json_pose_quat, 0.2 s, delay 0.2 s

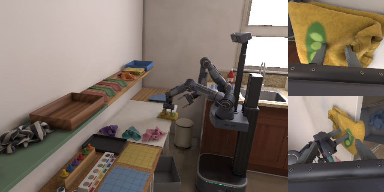R 474 -96 875, 79 27 -55, -57 -1 -82, 90. L 587 -20 763, 0 -5 -100, 100 -2 0, 45. Base. Camera 259 1991 1670, 27 -91 -33, -96 -29 1
{"right": {"position": [0.474, -0.096, 0.875], "rotation": [0.408, -0.669, 0.574, -0.238], "gripper": 0.090}, "left": {"position": [0.587, -0.020, 0.763], "rotation": [0.018, 0.713, 0.701, -0.018], "gripper": 0.045}, "base": [0.000, 0.000, 0.000]}

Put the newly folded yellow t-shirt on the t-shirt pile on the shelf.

{"left": {"rotation": [0.018, 0.714, 0.700, -0.018]}}
